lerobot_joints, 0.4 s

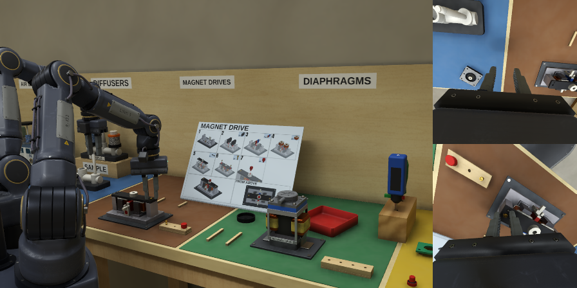R joints -69 59 -54 90 31 63 136, 433 49 88, -1 0 -100, -82 57 1, 18. L joints 15 9 -4 94 -19 71 7, 403 400 182, 0 0 -100, 35 -94 0, 35. Torso joints 510. Base. Camera -184 -1082 499, 60 77 -20, 78 -62 -4
{"right_j1.pos": -69.5, "right_j2.pos": 58.8, "right_j3.pos": -54.4, "right_j4.pos": 89.6, "right_j5.pos": 30.8, "right_j6.pos": 62.6, "right_j7.pos": 135.7, "right_grip.pos": 16, "left_j1.pos": 14.9, "left_j2.pos": 9.4, "left_j3.pos": -4.1, "left_j4.pos": 93.8, "left_j5.pos": -19.4, "left_j6.pos": 71.0, "left_j7.pos": 6.8, "left_grip.pos": 32, "t1.pos": 509.8, "forward.pos": 0.0, "left.pos": 0.0, "turn_left.pos": 0.0}

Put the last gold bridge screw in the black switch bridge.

{"right_j1.pos": -68.8, "right_j2.pos": 53.8, "right_j3.pos": -53.3, "right_j4.pos": 89.2, "right_j5.pos": 25.4, "right_j6.pos": 64.9, "right_j7.pos": 124.5, "right_grip.pos": 20, "left_j1.pos": 14.9, "left_j2.pos": 9.3, "left_j3.pos": -4.1, "left_j4.pos": 93.9, "left_j5.pos": -19.4, "left_j6.pos": 70.9, "left_j7.pos": 6.8, "left_grip.pos": 32, "t1.pos": 509.8, "forward.pos": 0.0, "left.pos": 0.0, "turn_left.pos": 0.0}
